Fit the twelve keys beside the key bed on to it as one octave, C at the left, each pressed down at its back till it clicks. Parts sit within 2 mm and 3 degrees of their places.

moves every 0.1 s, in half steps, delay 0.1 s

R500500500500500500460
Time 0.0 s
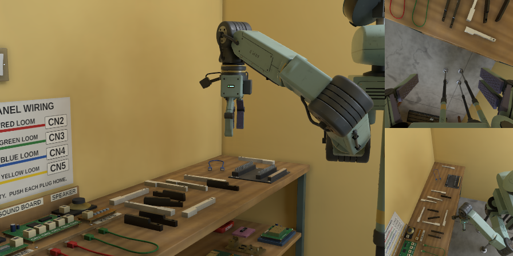C508 R528546547499600502521499598120e575523478

R499500503501502502460
R498502505501506502460e506492500
R493506515503518508460e515484501
R484512529505534515460e519482500
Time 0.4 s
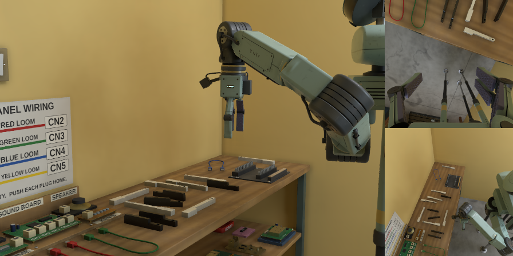C508 R527546548497600503527498596100e576521478

R476522542510552524460e504512494
R473532550514564527460
R470546553521570529460
R470560553524572526467
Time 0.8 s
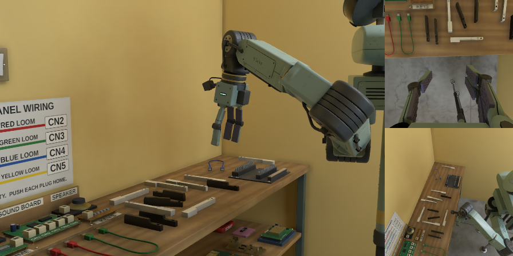C508 R522553558482597517566499575064e573531476

R469572551527574523500
R468580549530574519500
R468588547532574514500
R465590546534574512500
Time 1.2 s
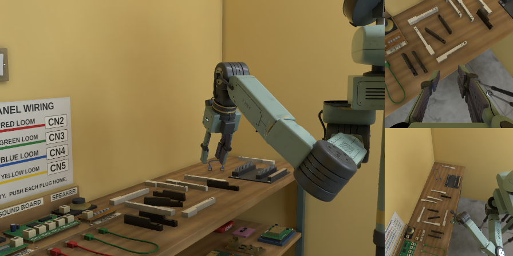C508 R515570569487588546596499529040e566563476

R462586545534574507500
R462580543534574501500
R463568540532570495500
R462556538529568492500
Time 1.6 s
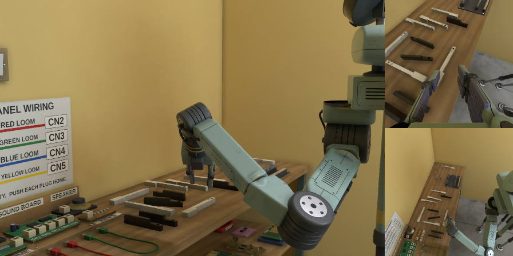C508 R507587578518572567597499475040e558587488

R469540532523554494500
R476528523515538495500
R487516511508522497500
R495508504
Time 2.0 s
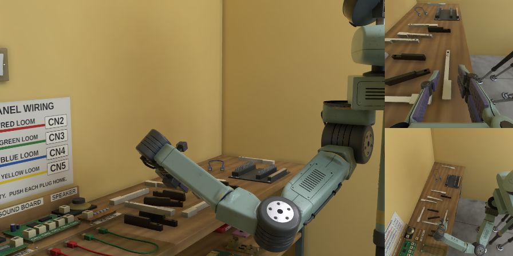C508 R501594583542562566584500446040e547590499

R498502501500500500500
hold
hold
hold
hold
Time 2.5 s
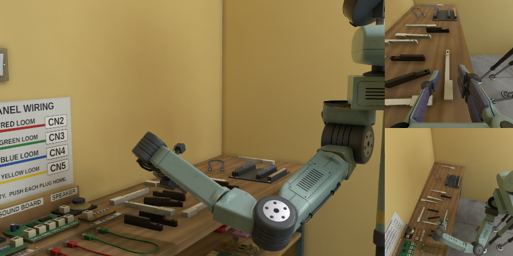C508 R501594583542562566584500446040e547590499

R500506500
R500516500500500500492
R500528500
R498538501
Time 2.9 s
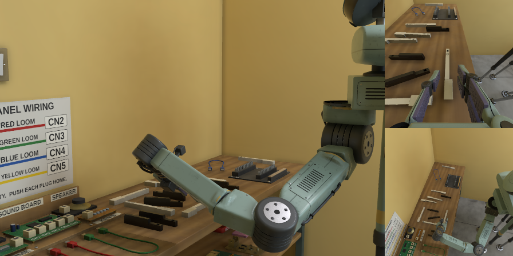C508 R501597583542562566584500446033e548591499

R498542501501500502500
R500538500
R500526500
R500514500
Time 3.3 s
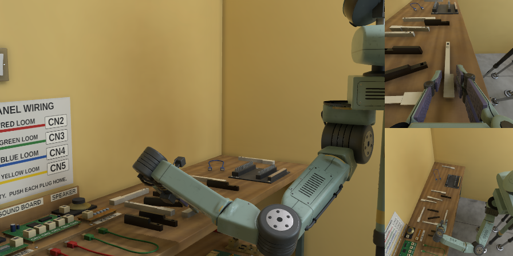C508 R501605583542562566584501446032e550595500

hold
hold
R499500498500500500468
hold
